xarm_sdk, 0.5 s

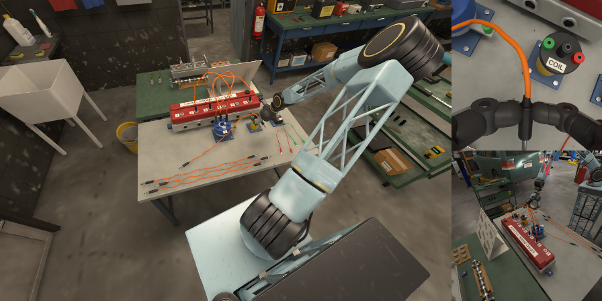R 633 -395 183, 46 3 -89, 20 -98 7, 7, tips 0 -17 156, 30 94 177, 0 14 159, -30 95 176. Base. Camera 5 170 975, 53 -27 -81, -45 -89 0
arm.set_servo_cartesian([632.9, -395.2, 182.7, 175.3, -26.9, 13.7])
arm.set_gripper_position(39)
arm.move_thumb(0.0, -16.5, 156.0)
arm.move_index(30.3, 94.5, 176.5)
arm.move_middle(0.0, 13.8, 159.5)
arm.move_ring(-30.3, 94.8, 176.3)
base.move(0.0, 0.0, 0.0)

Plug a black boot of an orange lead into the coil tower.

arm.set_servo_cartesian([685.7, -419.5, 224.9, 175.8, -52.5, -9.5])
arm.set_gripper_position(0)
arm.move_thumb(0.0, 0.2, 146.5)
arm.move_index(30.3, 94.0, 176.8)
arm.move_middle(0.0, -14.8, 139.7)
arm.move_ring(-30.3, 94.3, 176.5)
